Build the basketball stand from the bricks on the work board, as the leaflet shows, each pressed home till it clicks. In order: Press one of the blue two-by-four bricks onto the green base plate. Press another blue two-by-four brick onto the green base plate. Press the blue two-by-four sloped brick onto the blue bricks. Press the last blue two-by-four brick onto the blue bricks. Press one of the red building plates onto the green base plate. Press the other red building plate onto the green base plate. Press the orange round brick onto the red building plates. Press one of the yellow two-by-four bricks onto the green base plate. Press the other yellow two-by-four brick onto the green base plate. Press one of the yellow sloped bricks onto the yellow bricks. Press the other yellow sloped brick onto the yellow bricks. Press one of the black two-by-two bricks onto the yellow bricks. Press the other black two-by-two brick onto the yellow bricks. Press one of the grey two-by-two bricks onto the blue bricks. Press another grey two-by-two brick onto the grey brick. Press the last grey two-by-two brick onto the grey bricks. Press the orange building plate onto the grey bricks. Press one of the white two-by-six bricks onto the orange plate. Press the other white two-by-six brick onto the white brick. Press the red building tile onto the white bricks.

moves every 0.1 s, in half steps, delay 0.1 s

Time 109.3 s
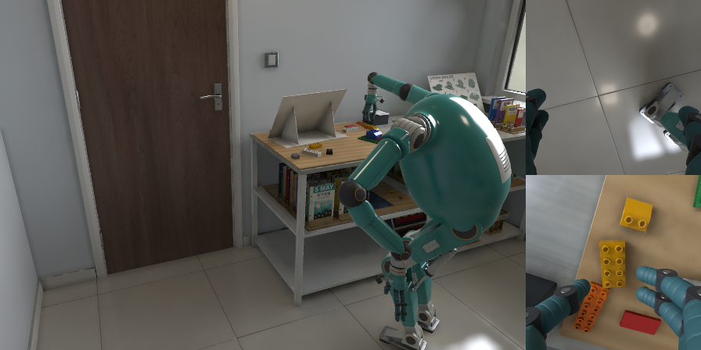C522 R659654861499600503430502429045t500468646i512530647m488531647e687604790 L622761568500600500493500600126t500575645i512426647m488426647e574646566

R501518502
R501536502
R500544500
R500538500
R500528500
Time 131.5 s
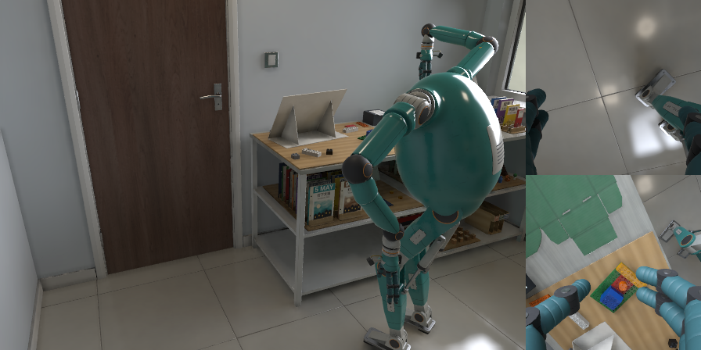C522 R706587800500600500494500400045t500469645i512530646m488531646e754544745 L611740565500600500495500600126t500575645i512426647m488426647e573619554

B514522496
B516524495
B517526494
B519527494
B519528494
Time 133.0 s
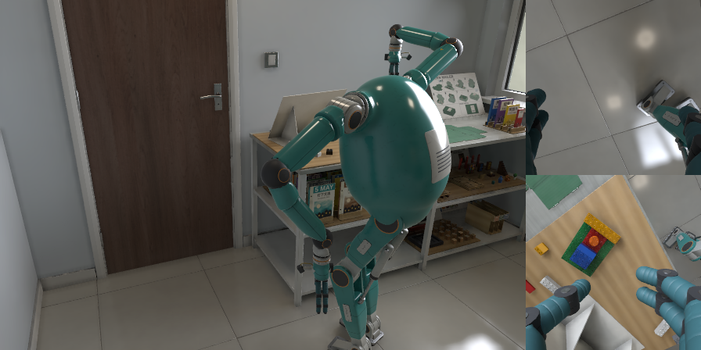C522 R659587779500600500486500401045t500469645i512530646m488531646e704544722 L547740553500600500502500600126t500575645i512426647m488426647e510619544

B527540492
B527540491
B526540491
B526540492
B526539492
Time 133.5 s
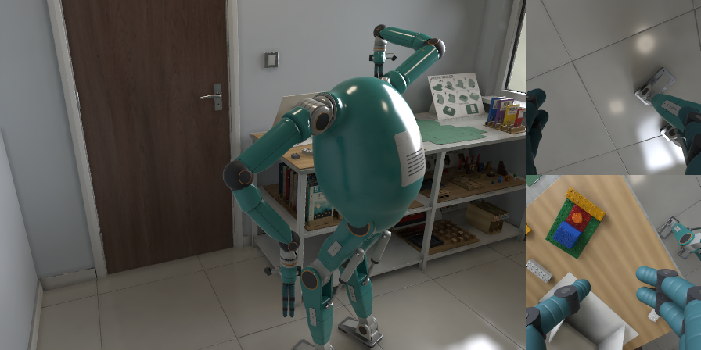C522 R638587771500600500483500401045t500469645i512530646m488531646e681544712 L519740548500600500505500600126t500575645i512426647m488426647e482619541

B527539492
B527539492
B526539492
B525538492
B524537492
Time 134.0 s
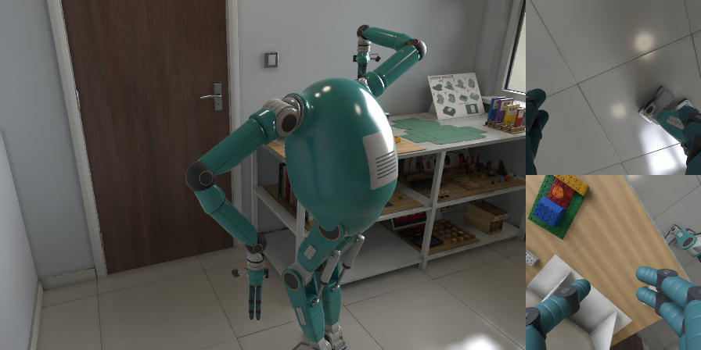C522 R617587765500600500480500402045t500469645i512530646m488531646e658544704 L491740545500600500508500600126t500575645i512426647m488426647e454619539

B524536492
B524535493
B523534493
B522533493
B520531493
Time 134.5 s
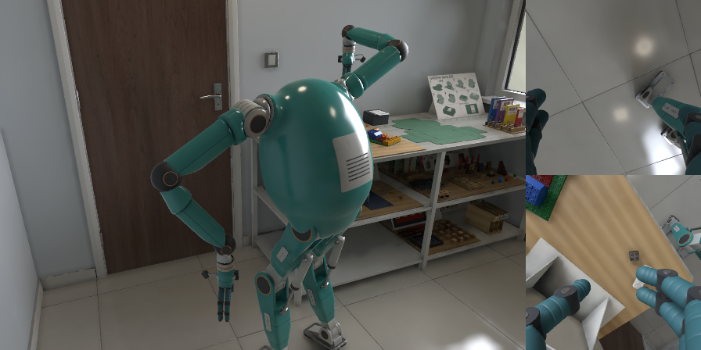C522 R599587759500600500477500403045t500469645i512530646m488531646e638544697 L466740543500600500511500599126t500575645i512426647m488426647e428619538

B519529494
B519528495
B518527495
B517525495
B515523495
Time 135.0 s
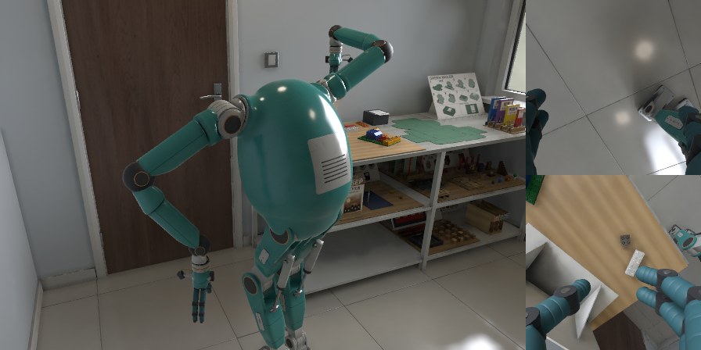C522 R583587755500600500475500403045t500469645i512530646m488531646e620544692 L446740542500600500513500599126t500575645i512426647m488426647e408619537

B514521495
B513519496
B512517496
B510515497
B508513497
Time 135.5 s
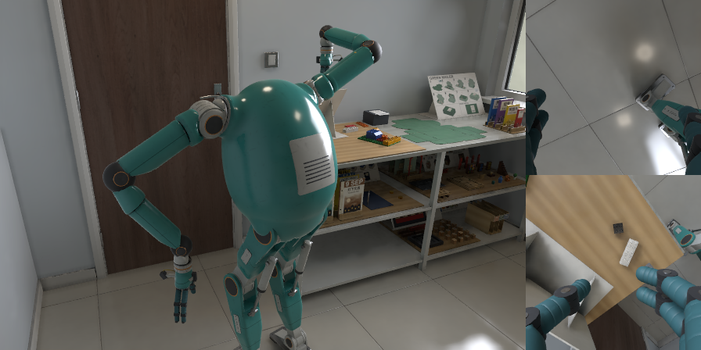C522 R573587752500600500474500404045t500469645i512530646m488531646e608544688 L432740542500600500515500599126t500575645i512426647m488426647e393619538

B507511498
B506509498
B504506499
B502504499
hold
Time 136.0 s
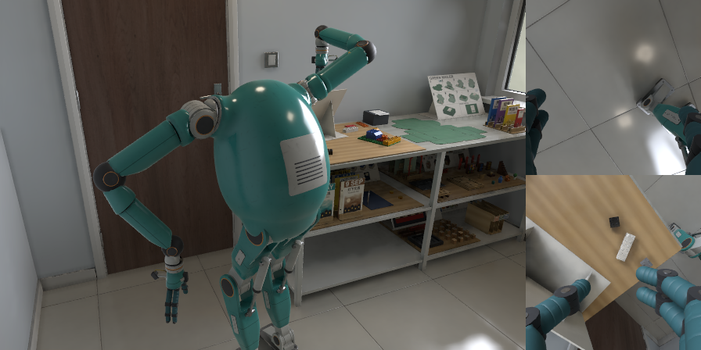C522 R568587751500600500473500404045t500469645i512530646m488531646e602544687 L426740541500600500516500599126t500575645i512426647m488426647e386619538

B504500499
B512498499
B522497498
B532496497
B540494495
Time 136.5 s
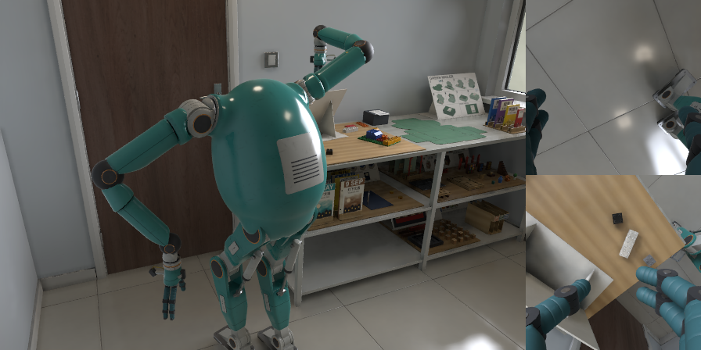C522 R566587755500600501473501404045t500469645i512530646m488531646e600544690 L422740547500600500516500599126t500575645i512426647m488426647e382619542

B547493494
B554492494
B559491494
B563490493
B566490492
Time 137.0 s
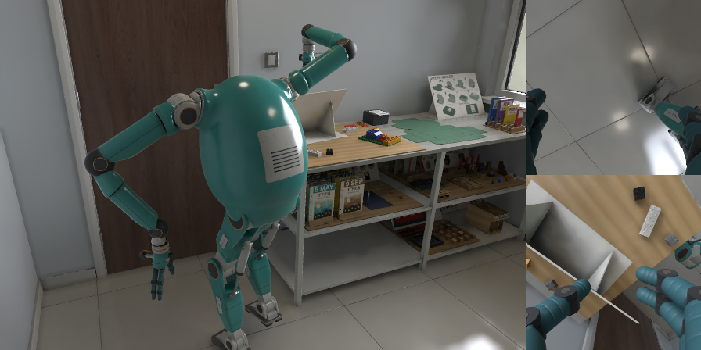C522 R554587779500600500470500404045t500469645i512530646m488531646e587544711 L405740574500600500518500598126t500575645i512426647m488426647e367619568

B567490492
B566490492
B565490492
B562490493
B557491494
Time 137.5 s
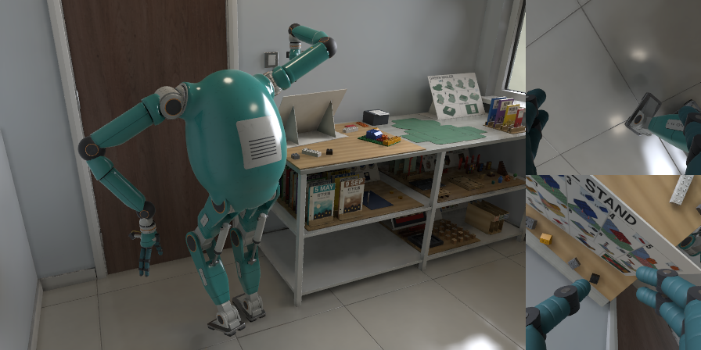C522 R540587809500600500467500405045t500469645i512530646m488531646e571544740 L385740609500600500521500598126t500575645i512426647m488426647e347619604

B551492494
B545493495
B537494496
B529496497
B519498497
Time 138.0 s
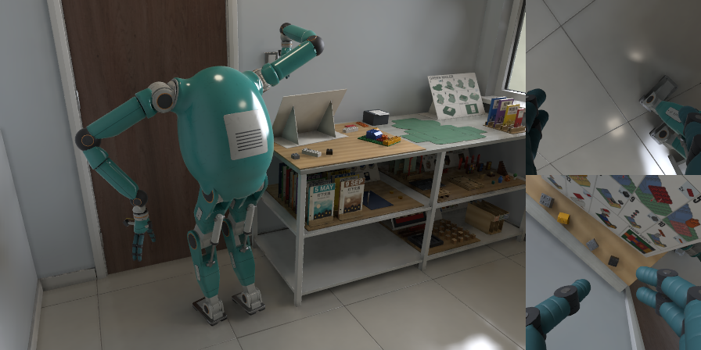C522 R530587831500600500466500406045t500469645i512530646m488531646e560544763 L372740633500600500523500597126t500575645i512426647m488426647e333619631

B510499498
hold
hold
hold
hold
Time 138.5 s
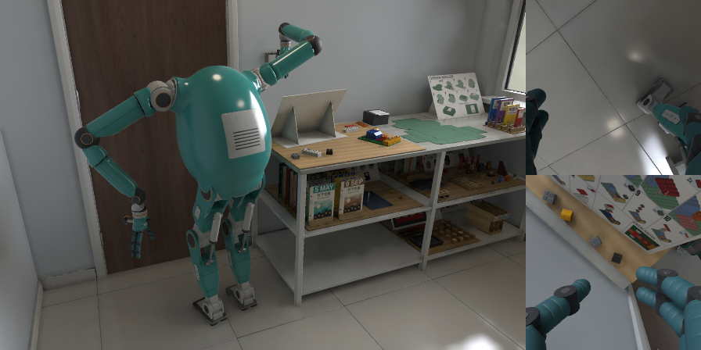C522 R530587833500600500465500406045t500469645i512530646m488531646e558544767 L370740636500600500524500597126t500575645i512426647m488426647e330619636

hold
hold
hold
R508512506500502500500
R514528512
